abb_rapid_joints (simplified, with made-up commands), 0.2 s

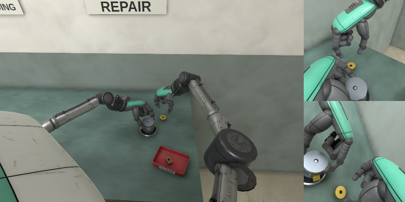R joints 84 25 -72 45 98 -62 -45, 684 -155 75, 0 -1 -100, 55 83 -1, 25, tips 15 19 124, 15 75 125, 7 44 74, -10 40 66, -21 39 59. L joints 76 14 -74 57 97 -45 8, 611 -92 60, -30 -50 -82, -85 52 -1, 29, tips 15 -16 124, 15 -75 125, 6 -45 62, -10 -43 56, -22 -42 51. Torso joints 240. Base. Camera 41 -168 687, 75 8 -66, 8 -100 -2
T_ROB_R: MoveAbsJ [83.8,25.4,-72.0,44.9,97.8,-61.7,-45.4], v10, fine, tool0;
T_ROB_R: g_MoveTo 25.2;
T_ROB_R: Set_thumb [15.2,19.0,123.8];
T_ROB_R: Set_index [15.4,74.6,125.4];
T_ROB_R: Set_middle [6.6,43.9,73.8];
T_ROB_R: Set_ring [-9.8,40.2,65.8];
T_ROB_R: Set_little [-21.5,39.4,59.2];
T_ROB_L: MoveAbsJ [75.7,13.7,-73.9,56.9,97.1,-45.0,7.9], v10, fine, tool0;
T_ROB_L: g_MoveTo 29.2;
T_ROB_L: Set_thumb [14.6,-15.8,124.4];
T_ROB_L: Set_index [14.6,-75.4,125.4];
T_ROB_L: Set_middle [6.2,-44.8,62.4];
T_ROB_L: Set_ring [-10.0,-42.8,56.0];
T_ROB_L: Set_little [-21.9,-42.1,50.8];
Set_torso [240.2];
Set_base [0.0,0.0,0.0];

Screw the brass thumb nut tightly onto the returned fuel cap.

T_ROB_R: g_MoveTo 24.9;
T_ROB_R: Set_thumb [15.4,19.1,123.9];
T_ROB_R: Set_middle [6.6,43.5,73.6];
T_ROB_R: Set_ring [-9.8,40.1,65.8];
T_ROB_R: Set_little [-21.3,39.5,58.9];
T_ROB_L: MoveAbsJ [75.1,13.5,-73.9,56.4,97.0,-44.7,7.2], v40, fine, tool0;
T_ROB_L: g_MoveTo 14.3;
T_ROB_L: Set_thumb [15.2,-32.7,122.2];
T_ROB_L: Set_index [17.2,-58.3,121.6];
T_ROB_L: Set_middle [6.3,-44.8,62.3];
T_ROB_L: Set_ring [-10.1,-43.0,55.9];
T_ROB_L: Set_little [-21.6,-42.1,50.6];
